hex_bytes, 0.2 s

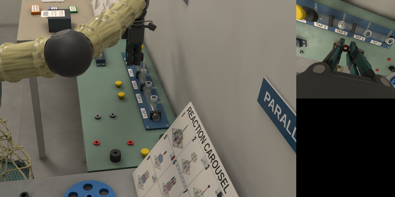R -10 736 1294, -1 100 0, 20 1 -98, 17. Camera 881, 4 58 82, 100 -7 0

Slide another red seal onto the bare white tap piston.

9A2724779800800800E5E
